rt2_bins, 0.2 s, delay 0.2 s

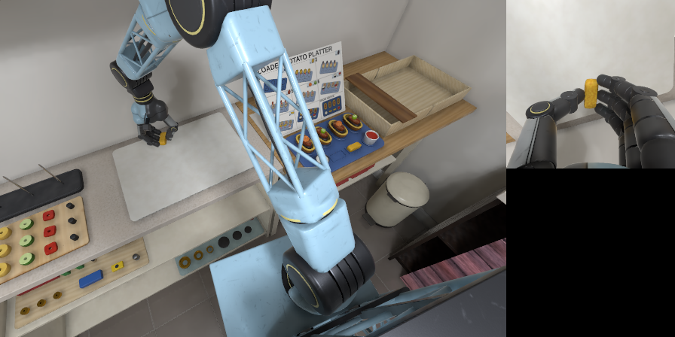R 709 291 97, 1 0 -100, 25 97 0, 19, tips 0 -22 175, 30 19 177, 0 21 178, -30 19 178. Camera 8 178 761, 54 -20 -82, -35 -94 0

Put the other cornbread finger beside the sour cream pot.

0 113 93 129 128 129 111 247 128 128 128 128 128 128 128 128 128 128 128 128
